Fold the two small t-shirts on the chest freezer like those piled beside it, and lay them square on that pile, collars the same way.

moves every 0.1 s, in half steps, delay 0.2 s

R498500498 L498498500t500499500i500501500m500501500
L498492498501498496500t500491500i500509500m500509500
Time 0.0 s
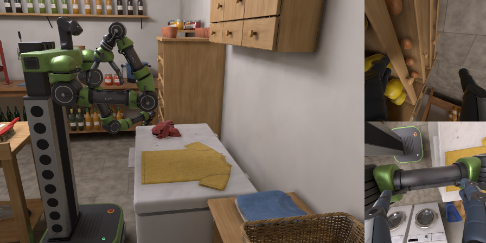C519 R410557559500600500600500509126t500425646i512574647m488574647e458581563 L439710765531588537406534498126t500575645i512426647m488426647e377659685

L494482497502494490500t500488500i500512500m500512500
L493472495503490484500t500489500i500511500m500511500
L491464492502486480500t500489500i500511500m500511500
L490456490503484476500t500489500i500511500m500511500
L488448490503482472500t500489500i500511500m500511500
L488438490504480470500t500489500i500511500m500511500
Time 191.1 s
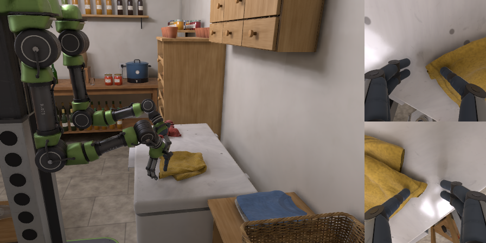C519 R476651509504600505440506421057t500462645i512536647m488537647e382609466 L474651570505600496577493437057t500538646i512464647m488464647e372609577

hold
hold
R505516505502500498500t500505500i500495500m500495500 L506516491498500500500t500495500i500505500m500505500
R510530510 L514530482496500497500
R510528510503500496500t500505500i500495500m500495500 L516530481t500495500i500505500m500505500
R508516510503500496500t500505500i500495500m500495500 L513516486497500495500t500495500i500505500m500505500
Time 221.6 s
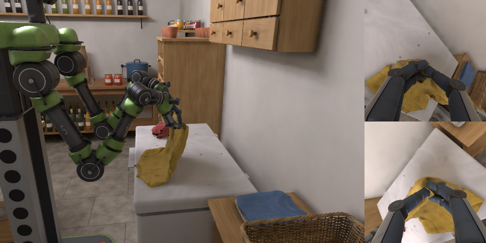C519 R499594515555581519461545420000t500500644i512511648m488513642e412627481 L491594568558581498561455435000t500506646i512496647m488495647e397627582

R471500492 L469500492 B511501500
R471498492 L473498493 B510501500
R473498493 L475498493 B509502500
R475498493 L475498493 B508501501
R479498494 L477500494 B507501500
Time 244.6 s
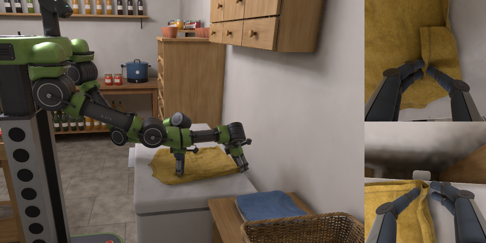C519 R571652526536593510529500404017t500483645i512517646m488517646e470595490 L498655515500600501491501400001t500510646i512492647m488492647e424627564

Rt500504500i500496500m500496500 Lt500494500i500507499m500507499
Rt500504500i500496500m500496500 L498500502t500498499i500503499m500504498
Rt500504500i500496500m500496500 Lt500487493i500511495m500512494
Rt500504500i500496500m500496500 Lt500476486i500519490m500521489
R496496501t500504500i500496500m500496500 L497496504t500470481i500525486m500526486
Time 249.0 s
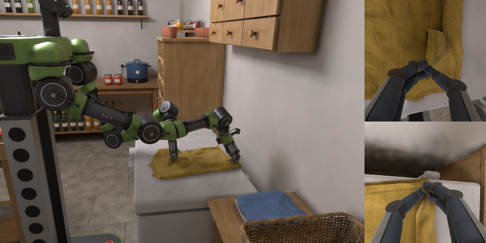C519 R566649541545587480527465410000t500495646i512504647m488507647e464598506 L491647539511598481503481402000t500507645i512496647m488496647e410638580

R494510511490500498500 L492520519496498499500
R494510511492500498500 L493520517496498499500
R494510509494500497500 L493516515
R495508507494500497500 L493516513496498499500
hold
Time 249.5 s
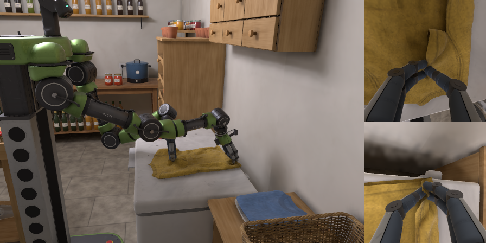C519 R566651544546585475527459413000t500495646i512504647m488507647e464597509 L490651543512597478504477403000t500507645i512496647m488496647e406640582

hold
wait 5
L498500498
R496498497
hold
hold
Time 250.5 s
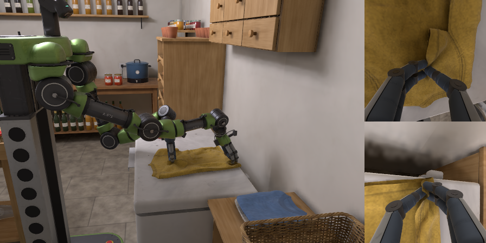C519 R565652544547584473526457413000t500495646i512504647m488507647e464597510 L489652544512597477505476403000t500507645i512496647m488496647e404640583

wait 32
L497498504
R498500502 L497498507500498500500
L496500511500496500500
L494500511
R496498501 L494500511500496500500
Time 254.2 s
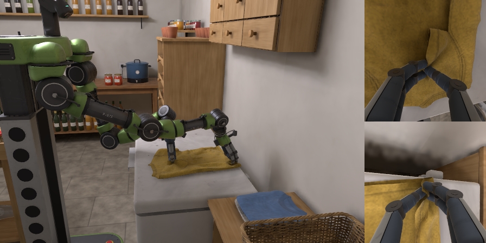C519 R565652544547584473526458413000t500495646i512504647m488507647e464596510 L489652544512597477505476403000t500507645i512496647m488496647e404640583

L494500511500496500500
hold
hold
hold
hold
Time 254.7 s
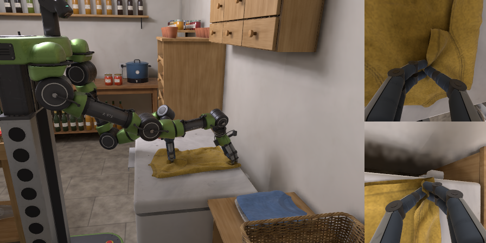C519 R565652545547584473526457413000t500495646i512504647m488507647e464596510 L489652547513597477508476403000t500507645i512496647m488496647e403641584

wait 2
R496498499t500526484i500481489m500480489 Lt500475485i500520489m500520488
Rt500509493i500496496m500494495 Lt500491494i500505495m500505495
R496498501t500488499i500514500m500511499 Lt500511499i500487499m500486499
Rt500482500i500519500m500517500 L498500502t500518500i500481499m500484499
Rt500478501i500521501m500519501 Lt500521501i500479500m500479500
Rt500487501i500512501m500511501 Lt500512502i500488501m500487501
Rt500495500i500505500m500504500 L498498500t500504501m500494501
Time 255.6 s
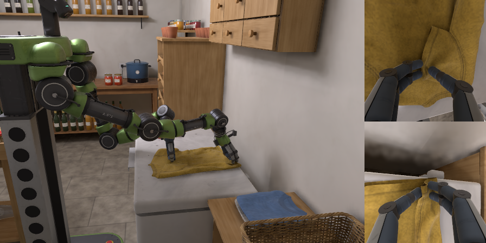C519 R565652545547584473526457413017t500483645i512517646m488518646e464597510 L489653547513597477508476403017t500518645i512483646m488485646e403641584

Ri500500499
Ri500499500 L498498500t500499500i500501500
R496498501 L498500502
R495498503 L497500506
R495498507 L497500507
R495498507 L496500509
R494498509 L496500509
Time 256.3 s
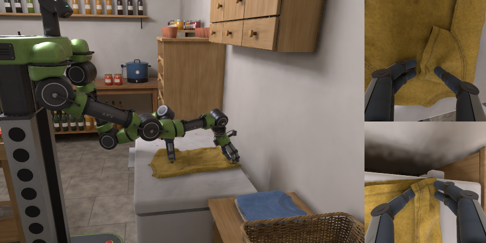C519 R565652545547584473526457413033t500475645i512524647m488524647e463596510 L488653547513597477508476403033t500526646i512476647m488476647e402641584

R494498509 L496500509
R494498511 L496500511
R493498513502500500500 L495500513502498502500
R491498515506500503500 L493498515504498503500
R490496519507500503500 L493498517506496503500
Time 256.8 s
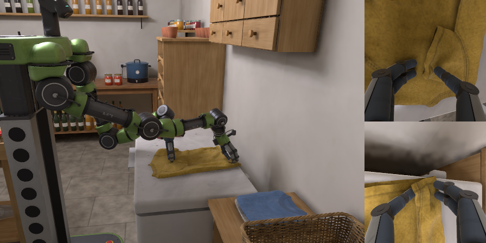C519 R564652547547584473526457413032t500475645i512524647m488524647e463596511 L488653550513597477508476403032t500526646i512476647m488476647e402641585

R490496520509500504500 L492498519506494503500
R489496524509500504500 L492500523506494503500
R488498528509500504500 L491500525506494503500
R488498528507500503500 L493500527506494503500
R488498528509500504500 L492500529506494503500
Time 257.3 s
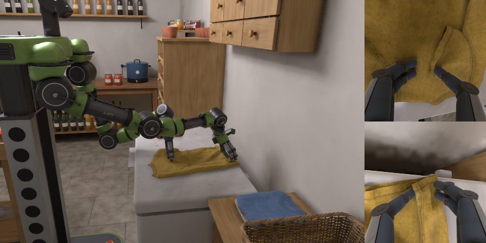C519 R563652551545586477527462411032t500475645i512524647m488524647e464595512 L487653553512597480511479403032t500526646i512476647m488476647e401641585

R488496528509500504500 L492500529507494503500
R489496526509502504500 L492498529507494503500
R487496526509502504500 L494498529509494504500
R487496524509502506500 L496498530509494504500
R488496522509500506500 L496498530509492504500
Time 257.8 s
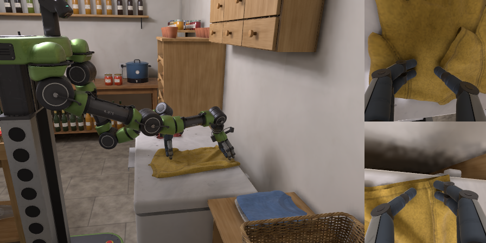C519 R561652558542589483528469409032t500475645i512524647m488524647e464592514 L486653560510598486516484403032t500526646i512476647m488476647e401642586

R487494516509500506500 L496498530509492504500
R486488508511500506500 L497494528509492504500
R485482501513500507500 L497486526510492502500
R484472497515500507500 L499478524510492502500
R483464493515500507500 L501468525510490502500
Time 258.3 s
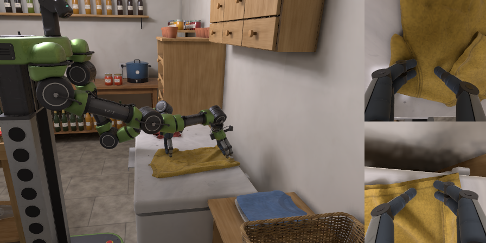C519 R559651562538592489528477407032t500475645i512524647m488524647e464592514 L485653566508599493522491403032t500526646i512476647m488476647e402641587

R481454492515502509500 L504460523511490504500
R480448490515502509500 L504452521511490504500
R481452490513500507500 L503458517509492504500
L502470511
L499486504
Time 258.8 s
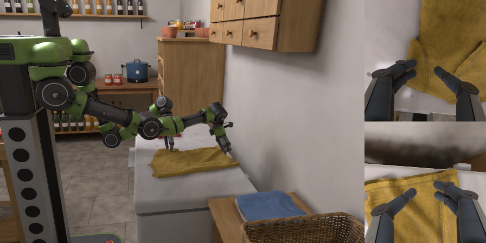C519 R556645562534594497529487405032t500475645i512524647m488524647e463596511 L486647571506600500528498404032t500526646i512476647m488476647e406640587

hold
R498496500
hold
hold
hold
R486496487502502502500t500493500i500507500m500507500 L502496509t500507500i500493500m500493500
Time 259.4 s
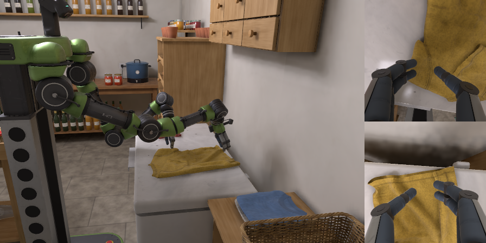C519 R555641561532595501529491405032t500475645i512524647m488524647e463598510 L486643572505600502530501404032t500526646i512476647m488476647e409639587

R476494475501502504500 L508492520500500498500
R466492463501502506500 L515490529
R461490460501500506500t500498500m500502500 L518488534
R457490459500502508500 L521488539500500498500
R453490458502502509500 L523488541
R449490458502502511500 L527486542501500496500
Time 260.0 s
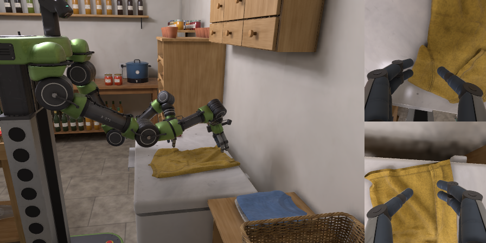C519 R550640555529596501529493404046t500468645i512530647m488531647e460605506 L489642577506600502530500404046t500532646i512469647m488469647e411637589

R445490459502502511500 L531488542
R440490462502502511500 L534488543
R438492464502502513500 L537488542503500496500
R435492467502502513500 L542488538
R432492473502502513500 L544490535503500496500
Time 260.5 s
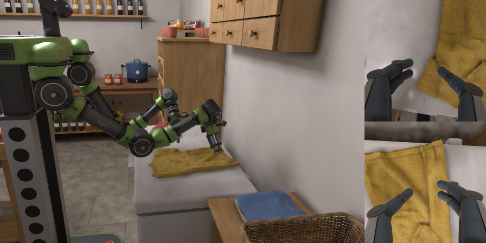C519 R540638548523597503528496404046t500468645i512531647m488531647e455612502 L494640585507600502530500405046t500532646i512469647m488469647e416635592

R429494478502502513500 L550492528501500496500
R426496484502504513500 L551494522501500496500
R422498493500504510500 L558496515
R416498500500506508500 L565498512501500496500
R410500511498506508500 L573500510
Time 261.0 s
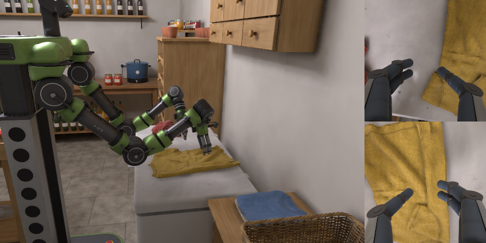C519 R525637542514599504526500403046t500468645i512531647m488531647e447621498 L505638593509600503529500404046t500532646i512469647m488469647e424629596

R406500521498506508500 L580502509501500496500
R405500529498506508500 L584502508
R405500537499506506500 L586504508503500496500
R409502542499506506500 L582504508
R414502545499506506500 L578504507501500496500
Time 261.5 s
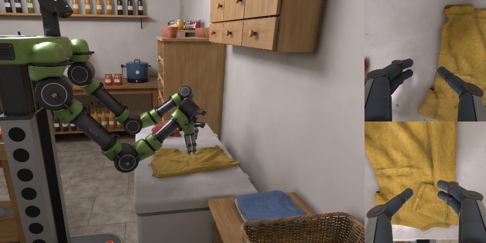C519 R509637545510599503522500403046t500468645i512531647m488531647e439628499 L520639595511599503530500404046t500532646i512469647m488469647e433623597

R422504546499504506500 L568504505501500496500
R432504548499504506500 L560506503
R442506550497504506500 L550508503
R450506549497506506500 L540508502498500498500
R456510551495506505500 L535510499
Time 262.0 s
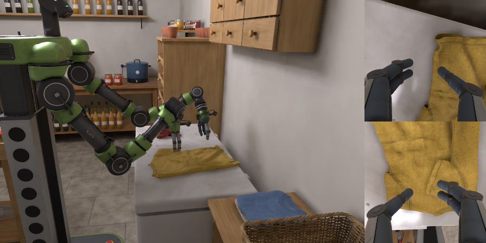C519 R490638555506600501518500402046t500468645i512531647m488531647e429633502 L537641596512599504530501404046t500532646i512469647m488469647e444611598

R460514551495504503500 L531510496496500499500
R462518552495504503500 L526512493
R466520552495504503500 L522514492
R469520553495504503500 L518514491498500502500
R474520552496502501500 L516514491
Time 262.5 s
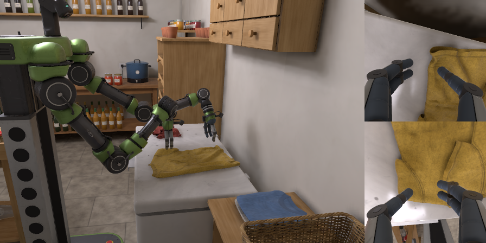C519 R482641566503600497515497401046t500468645i512531647m488531647e425633507 L544643596512599502529499404046t500532646i512469647m488469647e448605598

R478520551496502501500 L514514490496500501500
R483520548496502501500 L510514490
R485518544 L506512491
R489516539498502502500 L504512491498502500500
R491512525
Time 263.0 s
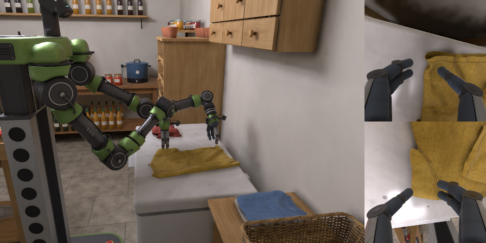C519 R477645577501600494513494401046t500468645i512531647m488531647e424632512 L548647594511599500530497405046t500532646i512469647m488469647e451601598

hold
hold
hold
hold
hold
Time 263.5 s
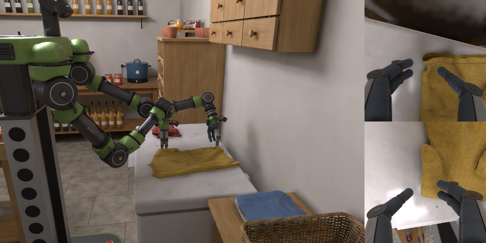C519 R476647581500600493512493401046t500468645i512531647m488531647e424631514 L548648594511599500529496404046t500532646i512469647m488469647e451601598

hold
R500498498
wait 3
R498504498 L496502497
R498512498 L496510497
R498520498 L496518497
R498524498 L498522498
R498526498 L498524498
R498526498 L498524500
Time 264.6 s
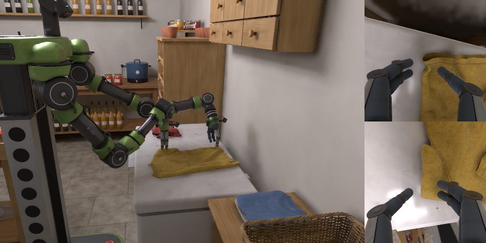C519 R476649581500600493512493401046t500468645i512531647m488531647e423631513 L548649594511599500529496404046t500532646i512469647m488469647e451601598

R498524498 L496522499
R498518498 L496520499
R498512498
hold
L498502498
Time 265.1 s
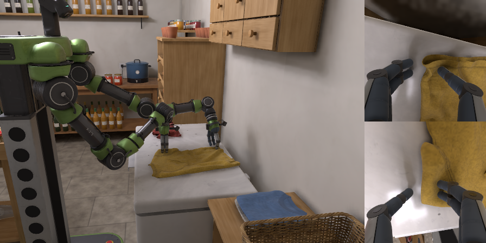C519 R476654581500600493512493401046t500468645i512531647m488531647e422633512 L548655594511599500529496404046t500532646i512469647m488469647e451601598

hold
hold
hold
R500500492498500500500t500505500i500495500m500495500 L500502492498500500500t500494500i500505500m500505500
R499502485494500499500 L501502486
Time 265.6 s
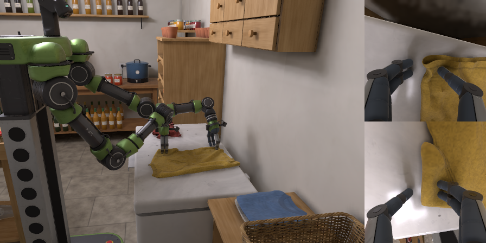C519 R476655581501600493512493401046t500468645i512531647m488531647e422633512 L548655594511599500529497404046t500532646i512469647m488469647e451601598

R499502484t500505500i500495500m500495500 L501502482496500499500t500494500i500505500
R499502485494500499500t500505500i500495500m500495500 L501502484t500494500i500505500m500505500
R500502488494500499500t500505500i500495500m500495500 L501502486496500497500t500494500i500505500m500505500
R500502490494500499500t500505500i500495500m500495500 L500502488496500497500t500494500i500505500m500505500
R500502490494500501500t500504500i500495500m500495500 L500502488494500497500t500494500i500505500m500505500
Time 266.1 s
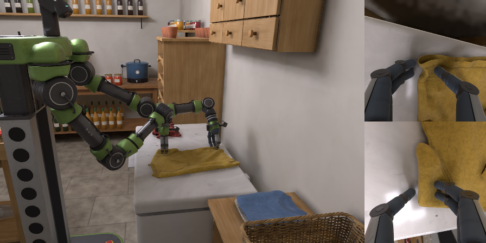C519 R476655579501599490512490401032t500474645i512523647m488524647e422633512 L549655591511599498529495404032t500523646i512476647m488473647e452600597

R500502490492500500500t500504500i500495500m500495500 L500504488t500494500i500505500m500505500
R500502490490500500500t500504500i500495500m500495500 L500504490494500499500t500494500i500505500m500505500
R500502490488500498500t500504500i500495500m500495500 L500504490494500499500t500494500i500505500m500505500
R500502492488500498500t500504501i500495500m500495500 L500504490494500499500t500494500i500505500
R500502492490500498500t500504501i500495500m500495500 L500504492494500499500t500494499i500505500m500504500
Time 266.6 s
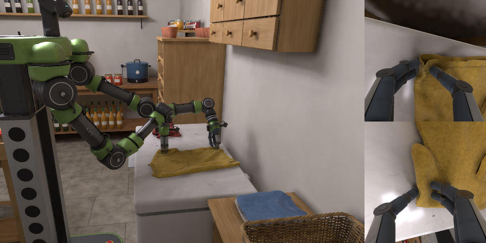C519 R477655577502599484512484402019t500480645i512516647m488517647e422632513 L549655590512599496529492405017t500515646i512483647m488477646e452600597

Rt500504501i500495500m500495500 L498504491t500494500i500505500m500504501
Rt500505500i500495500m500495500 Lt500494500i500505500
R499504496t500505500i500495500m500495500 Lt500495500i500505500m500504501
R499504496498500500500t500505500i500494500m500494500 L497504495t500494500i500505500m500505500
Rt500505500i500494500m500494500 Lt500495500i500506500m500505500
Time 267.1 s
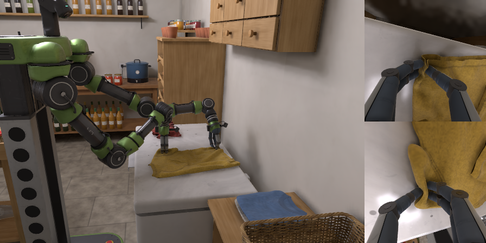C519 R477655576502598480512480403006t500487645i512510647m488510647e422632513 L550655589513599493529490405004t500506646i512490647m488481647e452600598

R498502498t500505500i500494499m500494499 Li500506499m500505500
Rt500506500i500493499m500493499 Li500508499m500505500
Rt500506497i500494497m500494497 Li500504498
Rt500517491i500485493m500485493 Lm500505500
Rt500527484i500477488m500477488 Lm500505500
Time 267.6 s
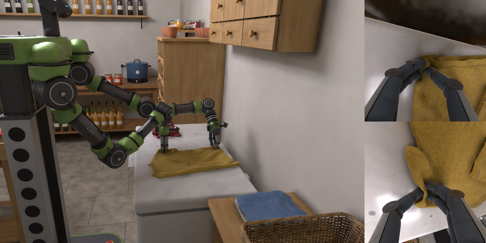C519 R477655576503598480512480403000t500490647i512507648m488507648e422632514 L550655589513599493529490405000t500505647i512491649m488488646e452600598

Rt500529482i500474486m500475486
Rt500528483m500476487 Lm500505500
Lm500505500
Li500504499m500506500
Lm500506500
R498500500504500501500 L496504501m500504499
R498496498508500502500 L495504505504500499500t500488494i500510496m500509496
R499490496512500502500 L494502509508500500500t500478487i500518491m500516492
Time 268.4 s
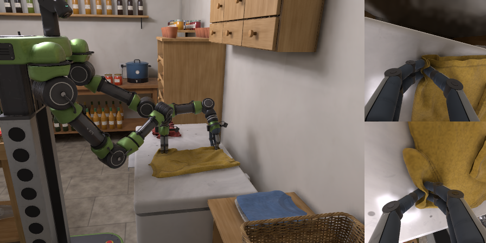C519 R477655576503598479512479403000t500491645i512506647m488505647e422632514 L550655589513599493529490405000t500505647i512491648m488492648e452600598

R499486496516500501500 L491498513510500500500t500469479i500525486m500523487
R499482496520498502500i500476487 L491494513512498500500
R499480496520498502500 L492488511515498499500
R499478496520498502500 L495484505515498499500
R499478496520498502500 L496480501515498499500
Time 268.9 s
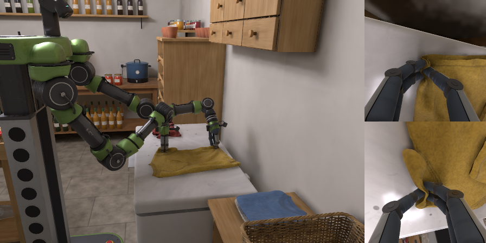C519 R477652576501600490513490401000t500491645i512505647m488505647e422633510 L549655591513599500529496404000t500504646i512492647m488493647e450603597

R499480496518500501500 L499476496513500498500t500474484i500521489m500519490
R499484496516500501500 L499474494t500480488i500517492m500515493
L499478496506500499500t500484491i500513494m500511495
hold
hold
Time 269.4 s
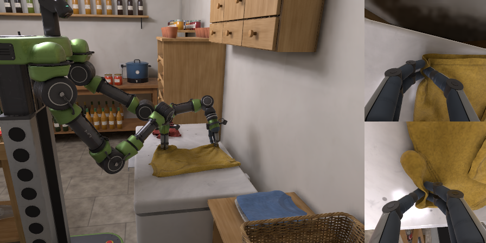C519 R477649575500600502513502401000t500491645i512505647m488505647e421635507 L549651592514599507529503404000t500504646i512492647m488493647e450603595

hold
hold
hold
R499494494504500501500 L497496495502500500500
R502488490504498499500 L500494492504500499500
R503484484506498499500 L500494488506500499500
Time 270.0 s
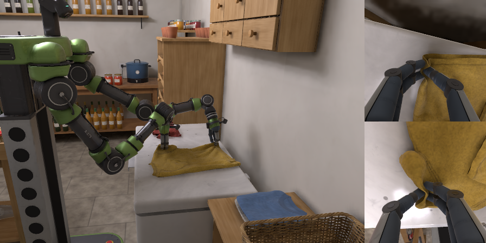C519 R477649575500600503513503401000t500491645i512505647m488505647e421635507 L549650592514599508530504405000t500504646i512492647m488493647e450603595

R504482480506498499500 L501492486507500497500
R505482476506500501500 L501492486507500497500
R505482474508500502500 L501492486509502498500
R507482475508498502500 L501492484509502498500t500484492
R507482473508498500500 L501492484509500498500
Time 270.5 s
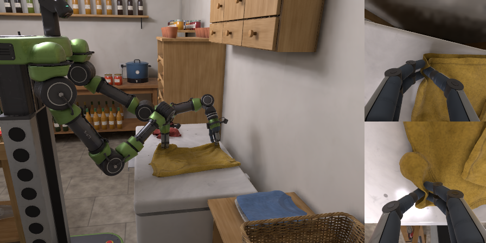C519 R478645572500600508514508401000t500491645i512505647m488505647e422635504 L549649589515598513529508405000t500504646i512492647m488493647e450604592

R508482469508498500500 L503492482511500498500
R508482467510498502500 L502492480511500498500
R509484463510498502500 L504490478513500498500
R509484463512498502500 L504492478513502496500
R511486461512498500500 L505492476513502496500
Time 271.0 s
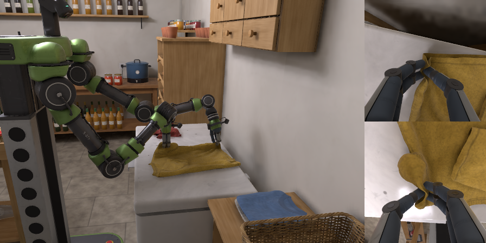C519 R480642566499599514516514402000t500491645i512505647m488505647e423636501 L550648586516597520529514405000t500504646i512492647m488493647e450604589

R512488459512500500500 L503494476515502497500
R512492458512500502500 L503496474515500499500
R510496457512498502500 L505496474515502499500
R512500458512498502500 L505500474513502496500
R512504458512498502500 L505502474513502496500
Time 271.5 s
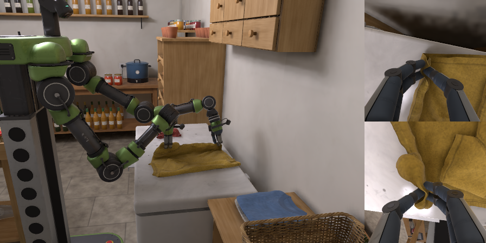C519 R483640558498597523516523404000t500491645i512505647m488505647e423638495 L552647581518594529529523407000t500504646i512492647m488493647e451603584

R512506458512498502500 L503506476513502496500
R510510459512498502500 L502506478515502499500
R509512461512498502500 L502508478513502498500
R509514463512498502500 L504508480513502498500
R510516467510498502500 L501508484511500498500
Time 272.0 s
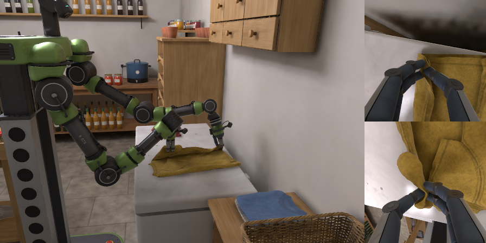C519 R486642549496595531517531407000t500491645i512505647m488505647e421639490 L553648577520590538528532409000t500504646i512492647m488493647e451602579

R508520471510498502500 L501508484511502498500
R507522473508498502500 L500510488511502498500
R505522474508498502500 L500510490509502498500
R506520479506498501500 L500508490509500498500
R503520482506500501500 L500508490506500499500
